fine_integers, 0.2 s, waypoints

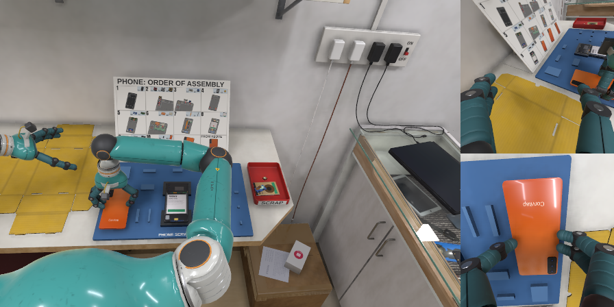R 450 -19 31, 0 1 -100, 9 100 1, 60, tips 0 -39 138, 12 37 139, -12 37 139. L 580 127 154, 43 -75 -50, -90 -40 -18, 126, tips 0 75 145, 12 -74 147, -12 -74 147. Base. Camera -247 -166 849, 73 -21 -65, -19 -98 11
44964,-1887,3057,-1372,-31358,-180,5955,0,-3937,13831,1152,3727,13876,-1151,3730,13895,58041,12682,15435,19536,-14258,12769,12610,0,7539,14525,1151,-7404,14655,-1152,-7405,14655,0,0,0

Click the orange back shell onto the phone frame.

44964,-1884,4157,-1371,-31359,-218,4511,0,-2637,13431,1151,2827,13576,-1152,2830,13695,58009,12700,15484,19536,-14259,12773,12610,0,7545,14537,1152,-7404,14655,-1151,-7404,14655,-19,-12,-1
